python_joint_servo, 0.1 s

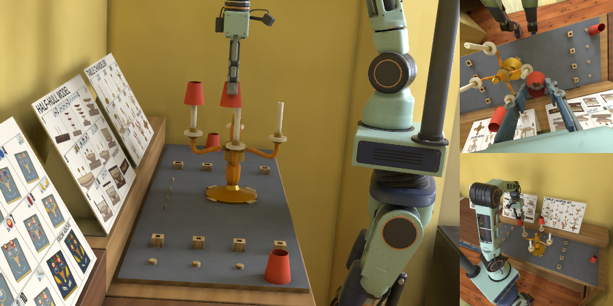R joints 12 12 41 106 -9 65 15, 418 168 1165, 0 0 -100, -27 96 0, 44. Torso joints 439. Base. Camera 8 1759 1418, 24 -94 -26, -96 -26 6
arm.servo_j([0.218, 0.210, 0.711, 1.848, -0.149, 1.141, 0.270])
arm.gripper.move(0.044)
torso.move(0.439)
base.move(0.000, 0.000, 0.000)

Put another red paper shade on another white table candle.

arm.servo_j([0.202, 0.221, 0.707, 1.840, -0.174, 1.161, 0.291])
arm.gripper.move(0.042)
